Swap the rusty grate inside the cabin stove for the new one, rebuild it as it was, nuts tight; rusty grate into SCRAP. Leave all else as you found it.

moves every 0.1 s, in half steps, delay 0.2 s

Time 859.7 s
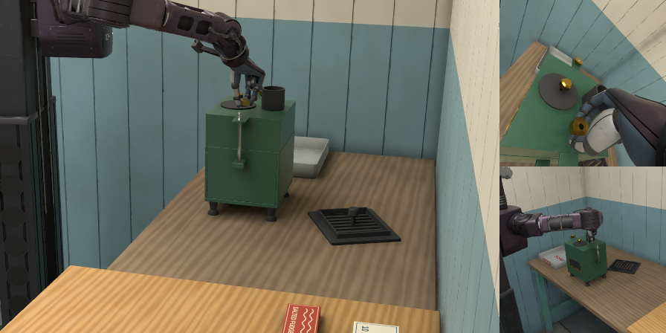C518 R498607690501600501560498580023t513521604i520557605m505556605r491536547l482535543e432546634

R500510502t500516496m500490496r500501500
hold
hold
R498500502t501512497i499494498m500493497
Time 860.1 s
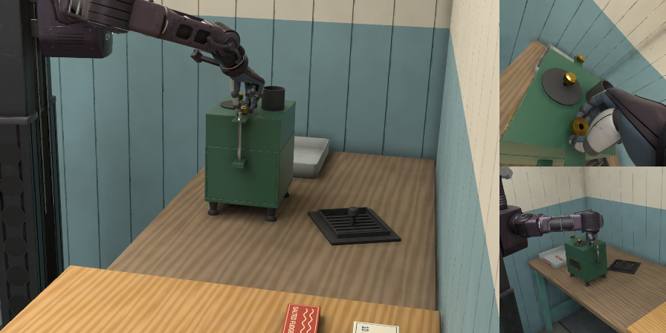C518 R498610690502600503560496580023t512521604i520557605m505556605r491536547l482535543e432548633

Rt501505499i500498499m500498499
Rt500499500i500502500m500501500
Rt500497500i500503500m500503500
Rt500495500i500505500m500505500
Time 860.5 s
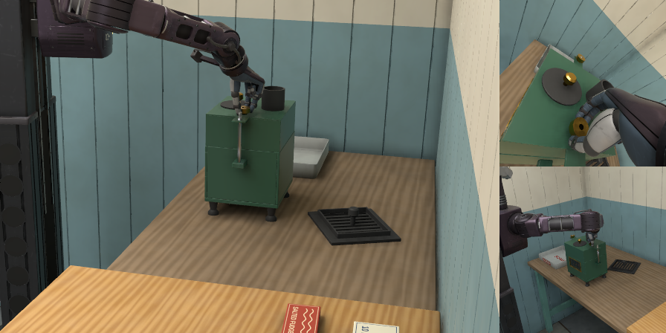C518 R498610690502600503560496580024t512520604i520558605m505557605r491536547l482535543e432548633

Rt501492500i500508500m500509500r500498503l500500502
Rt501492500i500505500m500507500r500499503l500499503
Rt501493500m500503500r500499504l501498505
R498498504t500495500l500499503
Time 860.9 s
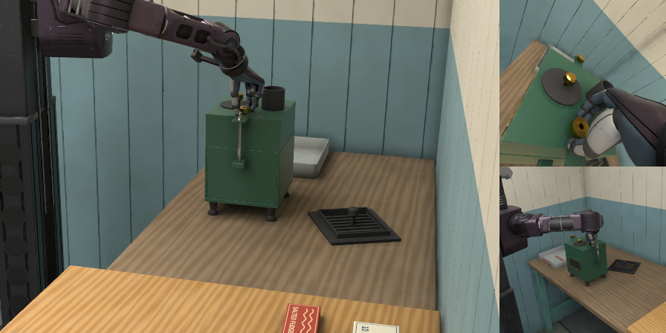C518 R498610690502600503560496580037t512515604i520564605m505564605r491535549l482535544e432548633

R498488504t500499500l500500503
R498478502t500501500r500500502l500500501
R500474502t500503500l500500501
R500478502l500500501
